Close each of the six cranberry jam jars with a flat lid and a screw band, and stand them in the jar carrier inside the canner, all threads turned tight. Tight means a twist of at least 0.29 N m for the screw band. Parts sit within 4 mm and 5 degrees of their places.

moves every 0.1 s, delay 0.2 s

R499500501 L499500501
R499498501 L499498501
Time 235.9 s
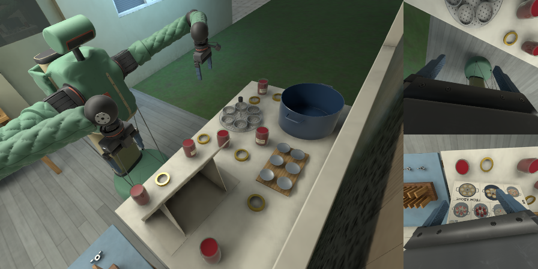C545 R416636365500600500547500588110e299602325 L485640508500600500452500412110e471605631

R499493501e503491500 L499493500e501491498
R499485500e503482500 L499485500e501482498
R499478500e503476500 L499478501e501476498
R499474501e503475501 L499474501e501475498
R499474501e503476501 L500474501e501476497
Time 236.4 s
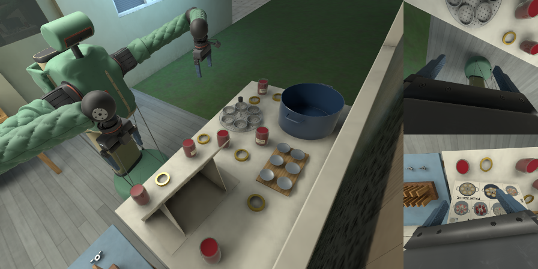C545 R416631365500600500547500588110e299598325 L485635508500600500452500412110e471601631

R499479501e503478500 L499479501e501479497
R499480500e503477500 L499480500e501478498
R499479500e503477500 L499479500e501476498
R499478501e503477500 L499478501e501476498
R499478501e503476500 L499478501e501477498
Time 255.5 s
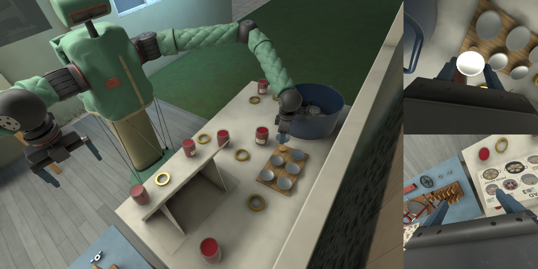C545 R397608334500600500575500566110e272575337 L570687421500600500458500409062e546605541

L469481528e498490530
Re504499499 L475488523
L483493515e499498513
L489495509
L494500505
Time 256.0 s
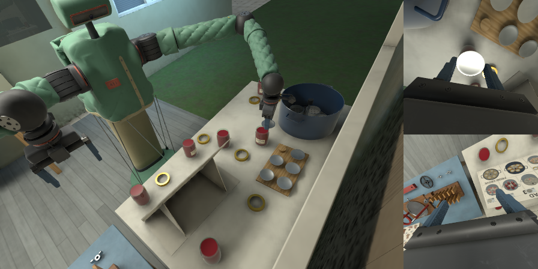C545 R397608334500600500575500566110e272576337 L555675434500600500458500409062e544599557

L498500502
hold
hold
hold
L497507502
L494516504
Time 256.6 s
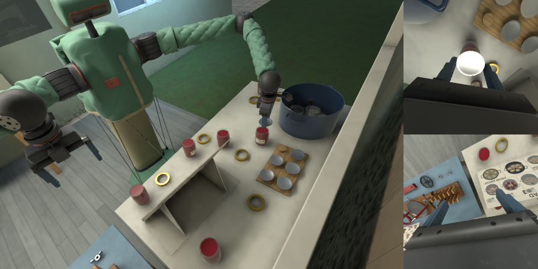C545 R397608334500600500575500566110e273575337 L553674436500600500458500409062e544600559

L493523504
L494524503499500500500
L496521502
L498517502e501503496
Re502495500 L499509501e500499496
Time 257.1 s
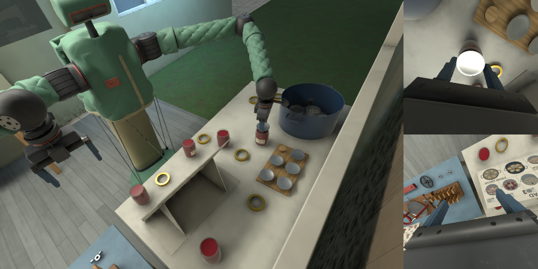C545 R397608334500600500575500566110e272575337 L550684437500600500458500409062e544603560

L500504501500500500514
hold
hold
hold
hold
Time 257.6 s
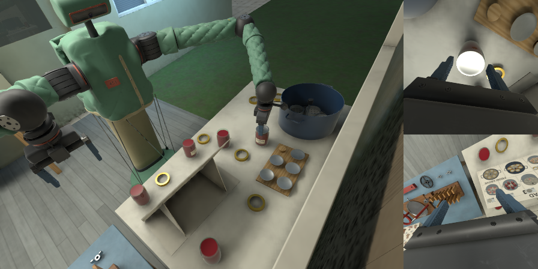C545 R397608334500600500575500566110e272574337 L550687437500600500458500409076e544604559

hold
L499492500
L500484498
L502480490
L504483479
L507492462e502493460
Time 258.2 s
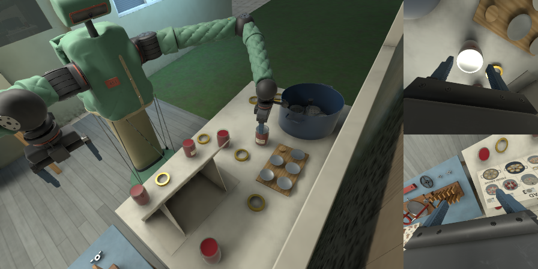C545 R397608334500600500575500566110e272574337 L551683436500600500458500409076e544603560

L511503448
L513513442
L512519443
L509527454e496511447
L506529470
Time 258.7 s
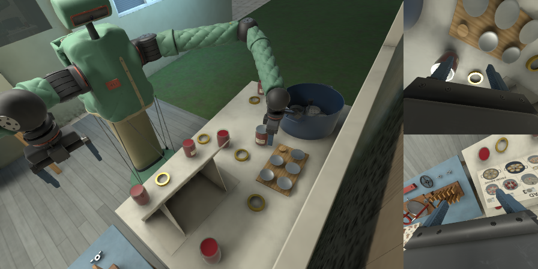C545 R397608334500600500575500566110e273575337 L556682415499600500458500409076e545602538

L504524485
L502519496
L501509500
hold
hold
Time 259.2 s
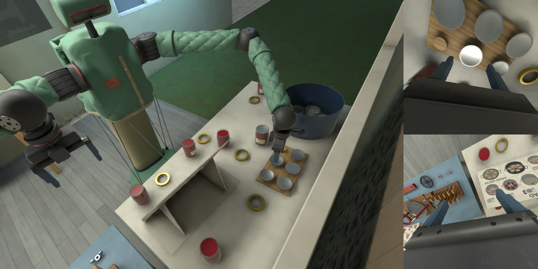C545 R397608334500600500575500566110e272574337 L560695400499600500458500409076e544608522

hold
hold
L500506501
L500511501500500499500
L500518501
L500522500
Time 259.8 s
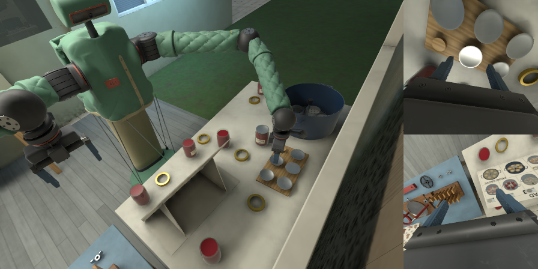C545 R397608334500600500575500566110e272574337 L560696400500600500458500409076e544609521

L500519500e498506493
Re504501498 L500512500
L499505501500500500500
hold
hold
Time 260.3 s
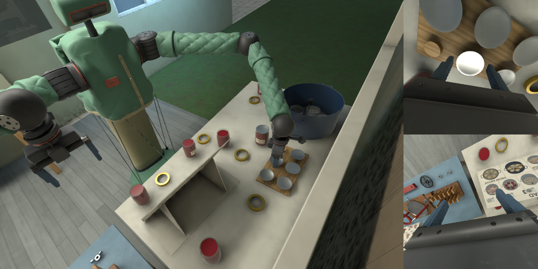C545 R397608334500600500575500566110e272574337 L560705400501600500458500409076e544613520

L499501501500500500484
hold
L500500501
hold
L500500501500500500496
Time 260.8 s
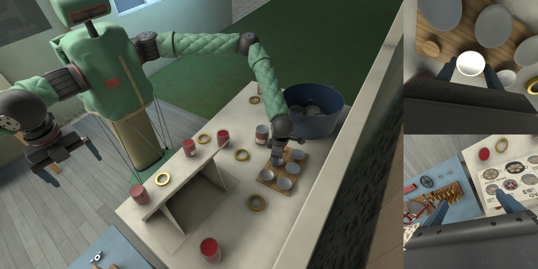C545 R397608334500600500575500566110e272575337 L560705400500600500458500409063e544614519

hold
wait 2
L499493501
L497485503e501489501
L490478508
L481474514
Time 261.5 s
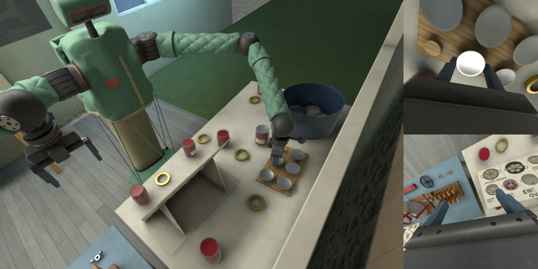C545 R397608334500600500575500566110e272575337 L560704400500600500458501409062e544613520

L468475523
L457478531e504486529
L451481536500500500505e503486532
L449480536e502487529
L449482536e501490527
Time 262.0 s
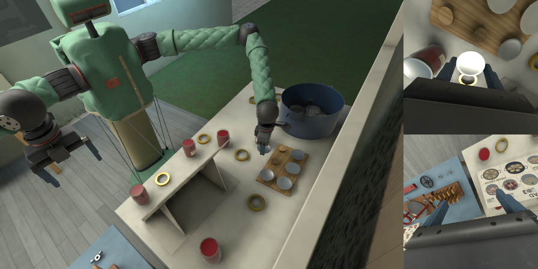C545 R397608334500600500575500566110e272575337 L544690411501600500458500409062e545606531

L449481536
L449481537
L453481534
L459484529e499492514
L468489522e500492511
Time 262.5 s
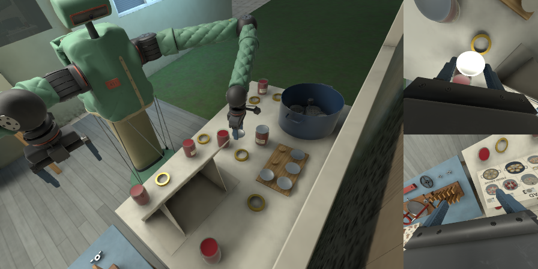C545 R397608334500600500575500566110e273575337 L516680429501600500458500409062e545601547

L478493516e500494507
L486496510
L493499505
hold
hold
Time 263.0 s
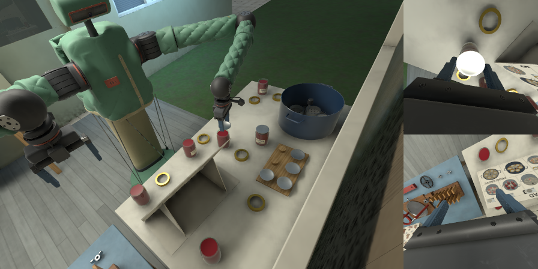C545 R397608334500600500575500566110e272574337 L503675437501600500458500409062e545598553

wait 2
L497508503
L494516504500500501500
L493522505
L494524503
L496522502
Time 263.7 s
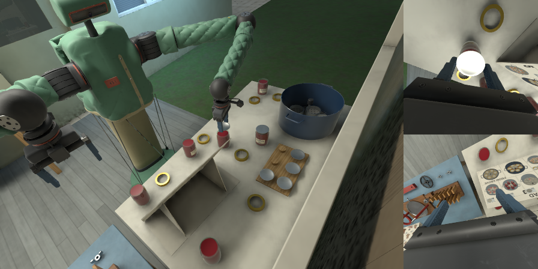C545 R397608334500600500575500566110e272574337 L502678438500600500458500409062e545600553

L498516501
L499509501
L500504501500500500514
L500501501
hold
